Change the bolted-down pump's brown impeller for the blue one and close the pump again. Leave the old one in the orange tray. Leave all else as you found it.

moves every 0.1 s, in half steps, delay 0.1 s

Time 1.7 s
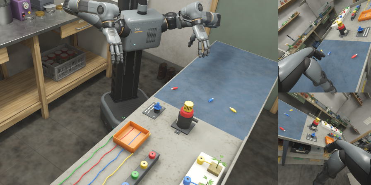C537 R487674549501600500544500410096t517487622i529606624m506607625r482607621e417649637 L598675586500600500455500589096t517513622i529394623m506393625r482393621e639665674

hold
R500494500 L500494500
R500482500e500482500 L500482500e500482500
R500468500e500464503 L500466500e500466500
R499454502e500458500 L499454502e500456500
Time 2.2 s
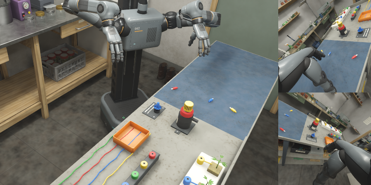C537 R487671549501600500544500410096t517487622i529606624m506607625r482607621e417648636 L598672586500600500455500589096t517513622i529394623m506393625r482393621e639663674

R500448503e499462494 L500448503e498456499
R500450500e499462494 L500450500e498456499
R501460498e500460500 L500460500e500460500
R500462500e500460500 L500464500e500462500
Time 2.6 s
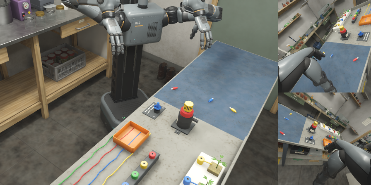C537 R487660549501600500544500410096t517487622i529606624m506607625r482607621e417639636 L598662586500600500455500589096t517513622i529394623m506393625r482393621e639654673

R500460500e500460500 L500462500e500460500
R500462500e500458503 L500462500e500460500
R500474500e499456507 L500474500e503466502
L500488500
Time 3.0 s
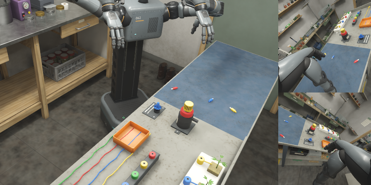C537 R487653549501600500544500410096t517487622i529606623m506607625r482607621e417630636 L598654586500600500455501589096t517513622i529394623m506393625r482393621e639645673

hold
hold
R500498500
hold
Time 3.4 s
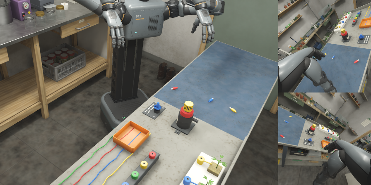C537 R487652549501600500544500410096t517487622i529606623m506607625r482607621e417627637 L598653586500600500455500589096t517513622i529394623m506393625r482393621e639643674

B500500499
B500500493
L500500500 B500500483
B500500469
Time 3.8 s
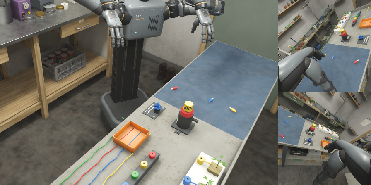C537 R485652550500600500543500410096t517487622i529606623m506607625r482607621e417627637 L597653585500600500456500590096t517513622i529394623m506393625r482393621e639643673

R494500501 L496500499 B500500457
B500500448
B500500440
B500500433
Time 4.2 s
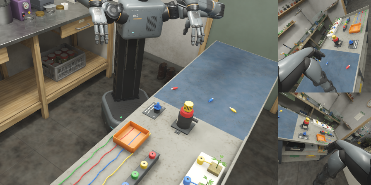C537 R465652555501600500531500405096t517487622i529606623m506607625r482607621e411627649 L581653575500600500468500595096t517513622i529394623m506393625r482393621e635643659

L498500499 B500500427
R499500502 B500500424
B500500421
B500500420
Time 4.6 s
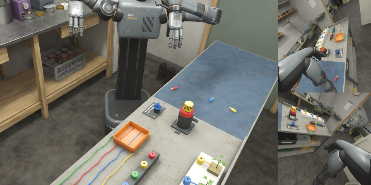C537 R435652569500600500510500400096t517487622i529606623m506607625r482607621e403627673 L552653564500600500489500599096t517513622i529394623m506393625r482393621e624643635

R499498502 B500500422
B500500425
B500500431
R503500500 B500500438
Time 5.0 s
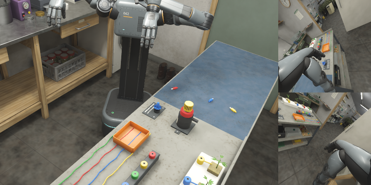C537 R408652592500600499487500401096t517487622i529606623m506607625r482607621e400627700 L520653560500600500512500599096t517513622i529394623m506393625r482393621e606643611

B500500446
L503498500 B500500455
B500500466
R501498498 L503500500 B500500478
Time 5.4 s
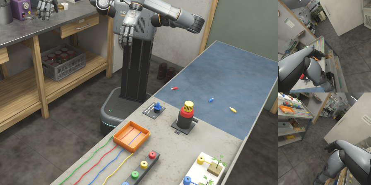C537 R393652610500600499472499404096t517487622i529606623m506607625r482607621e402627719 L499653561500600500528500596096t517513622i529394623m506393625r482393621e590643597

R502498497 L506500499 B500500490
R504500495 B503500498
B510500501
B520500501
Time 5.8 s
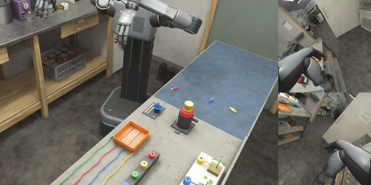C537 R390652612500600499469499405096t517487622i529606623m506607625r482607621e402627723 L495653561500600499530501595096t517513622i529394623m506393625r482393621e586643594

B530500501
B539500500
B547500500
B553500500
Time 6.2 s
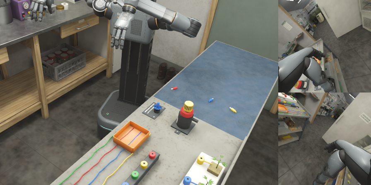C537 R386652599500600499469499405096t517487622i529606623m506607625r482607621e398627712 L491653547500600499530501595096t517513622i529394623m506393625r482393621e583643583

B559500500
B564500500
B567500500
B569500500
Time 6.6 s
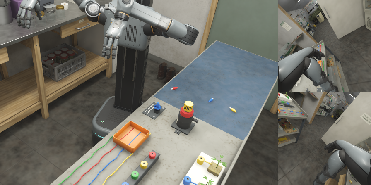C537 R378652574500600499469499405096t517487622i529606623m506607625r482607621e391627688 L483653522500600499530501595096t517513622i529394623m506393625r482393621e575643559

R500500500 B569500500
B569500500
B566500500
B562500500
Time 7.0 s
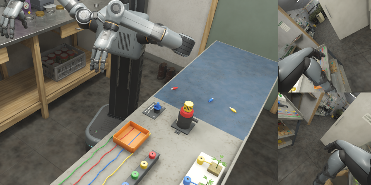C537 R369652545500600500469500405096t517487622i529606623m506607625r482607621e382627659 L474653493500600500530500595096t517513622i529394623m506393625r482393621e566643531

B557500500
B551500500
L502498504 B544500500
B536500500
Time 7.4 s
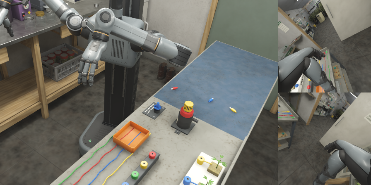C537 R361652522500600500469500405096t517487622i529606623m506607625r482607621e374627636 L466653470500600500530500595096t517513622i529394623m506393625r482393621e558643507

B527500500
B518500500
B508500500
B502500504
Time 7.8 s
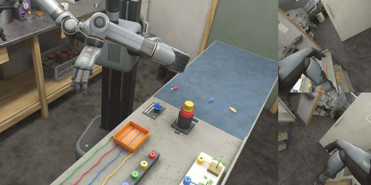C537 R358652512500600500469500405096t517487622i529606623m506607625r482607621e370627624 L463654460500600500530500595096t517513622i529394623m506393625r482393621e554643495

B499500513
B499500525
R502500497 L502502497 B500500537
R504500495 B501500547
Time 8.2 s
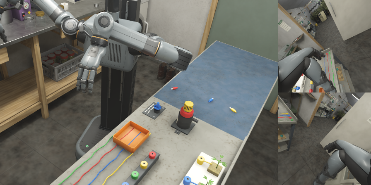C537 R362652507500600499473499404096t517487622i529606623m506607625r482607621e369627620 L470653461500600499526501597096t517513622i529394623m506393625r482393621e558643497

L504502498 B500500556
R503500500 B500500563
L503498502 B500500568
R503498500 B500500573
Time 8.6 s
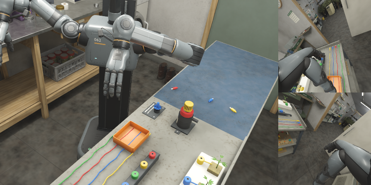C537 R380652487500600500490500400096t517487622i529606623m506607625r482607621e367627601 L494653460500600500509500600096t517513622i529394623m506393625r482393621e573643510

B500500578
B500500580
L502498501 B500500581
B500500579
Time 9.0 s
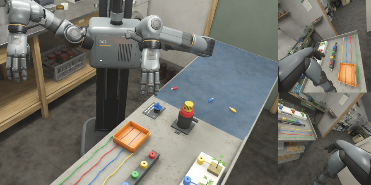C537 R409652466500600500513500401096t517487622i529606623m506607625r482607621e369627574 L526653465500600500486500599096t517513622i529394623m506393625r482393621e591643533

B500500577
B500500573
B500500567
B500500559
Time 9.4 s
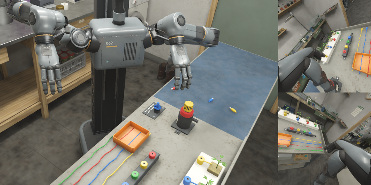C537 R440652452500600500535500406096t517487622i529606623m506607625r482607621e378627548 L554653478500600500464500593096t517513622i529394623m506393625r482393621e603643559

B500500551
R497500500 L497500500 B500500542
B500500532
R497500500 B500500520
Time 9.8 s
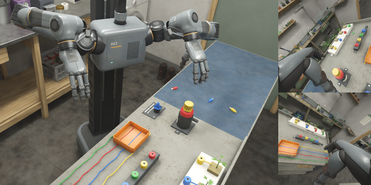C537 R462652447500600500549500413096t517487622i529606623m506607625r482607621e387627532 L571653490500600500451500587096t517513622i529394623m506393625r482393621e608643578

R496500502 L497500498 B500500509
R494500501
hold
hold
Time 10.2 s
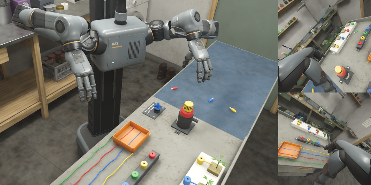C537 R465652447501600500551500414096t517487622i529606623m506607625r482607621e390627529 L574653492500600500448500586096t517513622i529394623m506393625r482393621e608643583

hold
hold
hold
R502502501500498500500
R509508502501492498500e497510490
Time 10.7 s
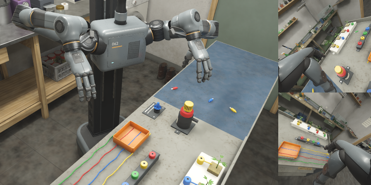C537 R465652447501600500551500414096t517487622i529606623m506607625r482607621e390627529 L573653492500600500448500586096t517513622i529394623m506393625r482393621e608643583

R520516503504484495500e493522479
R532522508503478492500e494528472
R546526513502472494500e496530466
R559526519502466494500e504532457
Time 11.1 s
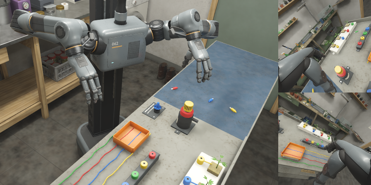C537 R471656448504600502562499421096t517487622i529606623m506607625r482607621e389631525 L573653492500600500448500586096t517513622i529394623m506393625r482393621e608643583

R571526526501460496500e510530449
R581526533500456497500
R584524539497454500500
R580522543498456503500e530510450
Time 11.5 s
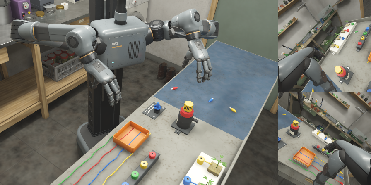C537 R487661455505600504583498444096t517487622i529606623m506607625r482607621e391637515 L573653492500600500448501586096t517513622i529394623m506393625r482393621e608643583

R573518543496460505500e533500455
R562512541495466503500e529494467
R545510533496474502500e523492477
R528506522496482502500
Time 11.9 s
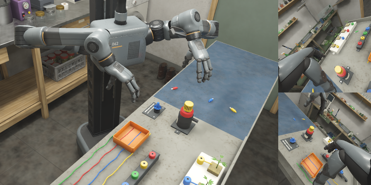C537 R501665464501600501595500469096t517487622i529606623m506607625r482607621e397637506 L574653492500600500448500586096t517513622i529394623m506393625r482393621e608643583

R514502511
R505502504500498500500
hold
hold
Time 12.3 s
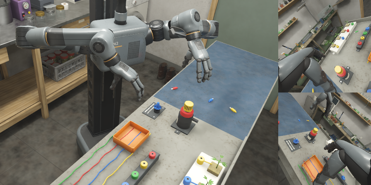C537 R504666466500600500597500475096t517487622i529606623m506607625r482607621e400637504 L573653492500600500448500586096t517513622i529394623m506393625r482393621e608643583

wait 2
L500504500503504500500
L501510498507512501500
L500516497513522500500
L501522496516532500500e500500500
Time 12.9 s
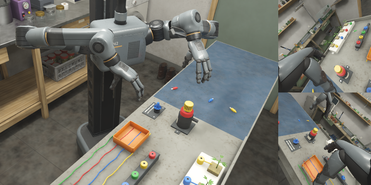C537 R504666466500600500597500475096t517487622i529606623m506607625r482607621e399637504 L574654492500600502452498588096t517513622i529394623m506393625r482393621e608643583

L501528496519540502500
L501528496519548502500e500502497
L502530494518554504500e500502497
L503530492513558506500e500504497
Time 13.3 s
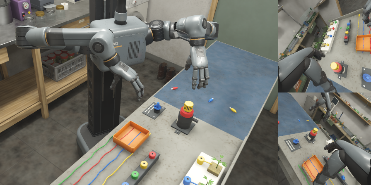C537 R504666466500600500597500475096t517487622i529606623m506607625r482607621e399637504 L574660491502599515479485597096t517513622i529394623m506393625r482393621e608644582

L503532490508562509500e501508498
L503528487504564511500e500506497
L504526485498562512500e500506497
L505522484491558511500e501508498
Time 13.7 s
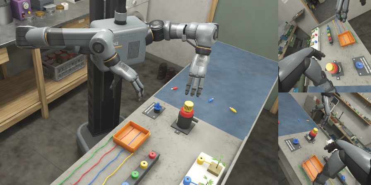C537 R504666466500600500597500475096t517487622i529606623m506607625r482607621e399637504 L574666489505598521525478594096t517513622i529394623m506393625r482393621e608645581

L505518484487552510500e501506498
L505514484484546510500e501506498
L504512482484538510500e500504497
L504508482484532508500e500504497
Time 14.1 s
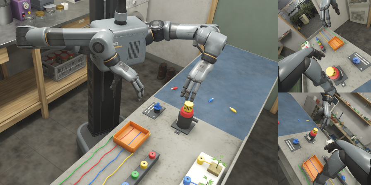C537 R504666466500600500597500475096t517487622i529606623m506607625r482607621e399637504 L575671485504599511561489578096t517513622i529394623m506393625r482393621e608647580

L503506487486524504500e500504497
L502504491489516504500e500500500
hold
hold
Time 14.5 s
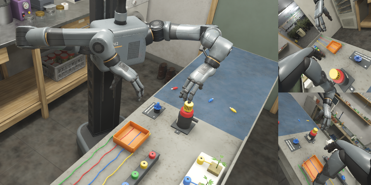C537 R504666466500600500597500475096t517487622i529606623m506607625r482607621e399637504 L576672482500600501575499566096t517513622i529394623m506393625r482393621e608647580

L500498500500500500500
hold
L500500500
L500504500500502500500t500497501i500503501m500504500r500504500
L500514500500512500500t500491502i499509501m500509500r501510500
L499526502500522500500t500489501i499511501m500512500r501512500
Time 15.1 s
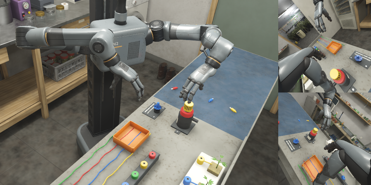C537 R504666466500600500597500475096t517487622i529606623m506607625r482607621e400637504 L576672482500600500576500565096t517512622i529395624m506394625r482394621e608647580

L500538500500528500500t500493501i499505500m500505500r500505500
L500542500500532500500t500496500i500504500m500505500r500505500
L502544501500536500500t500494501i500504501
L499544502500536500500t499500500i500501500m500501500r500501500
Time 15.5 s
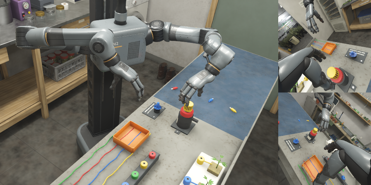C537 R504666466500600500597500475096t517487622i529606623m506607625r482607621e399637504 L576679482500600500588500548081t517502624i528404625m506404625r483404621e607652576

L499544502500536500500t500495500i500503500m500502500r500501500
L500546500500536500500t501479500i499511500m500506500
L500548500500532500500t500500499i500500499m500501500
L499546502501528498500e488514480
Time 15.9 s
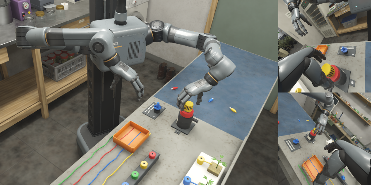C537 R504666466500600500597500475096t517487622i529606623m506607625r482607621e399637504 L576689482500600500597500522068t517494624i527410625m506407625r483406621e605657570

L500544503501522498500i501494500e491510483
L500536500500516500500
L500520500t500502500
L500506500
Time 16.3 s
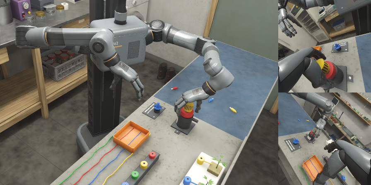C537 R504666466500600500597500475096t517487622i529606623m506607625r482607621e399637504 L576699482500600500600500505075t517499623i528407625m506407625r483407621e603660566

hold
hold
Lt500495500i500502500m500504500r500504500
Lt500489500i499508500m500510500r501509500
Lt500487500i499510500m500512500r501512500
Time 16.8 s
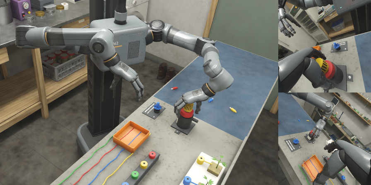C537 R504666466500600500597500475096t517487622i529606623m506607625r482607621e399637504 L576699482500600500600500505075t517499623i528408625m506407625r483408621e603661566

L500500500500498500500t500488500i499510500m500512500r501512500
Lt500489500i499510500m500512500r501512500
Lt500502500i499510500m500505500r500505500
L500500500500498500500t501486499i500506499m500503499
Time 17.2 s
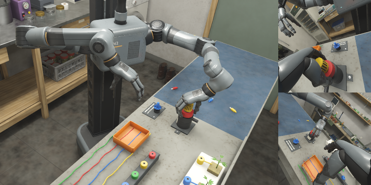C537 R504666466500600500597500475096t517487622i529606623m506607625r482607621e399637504 L576699482500600500600500506053t516489624i527418625m506420625r485422621e603661567

Lt503469494i499514498m500507498
Lt504455487i498520496m500510497
L500498500500498500500i498522496m500512497
Lt505457486i498526494m500516496r500503500
